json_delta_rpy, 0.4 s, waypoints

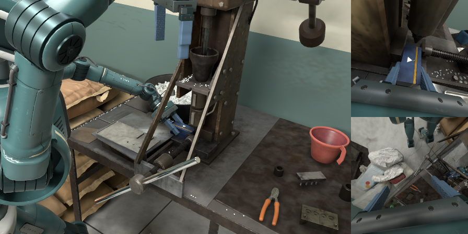R 359 -213 595, 0 0 -100, 0 100 0, 110. L 627 243 68, 45 -68 -58, -84 -55 -1, 45. Base. Camera 87 -818 800, 38 78 -49, 91 -41 6

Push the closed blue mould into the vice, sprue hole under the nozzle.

{"right": {"position": {"x": -0.3, "y": -0.1, "z": 0.3}}, "left": {"position": {"x": -0.9, "y": -0.4, "z": 1.0}, "rotation": {"roll": 0.0, "pitch": -0.5, "yaw": 0.0}, "grip": 0.55}}
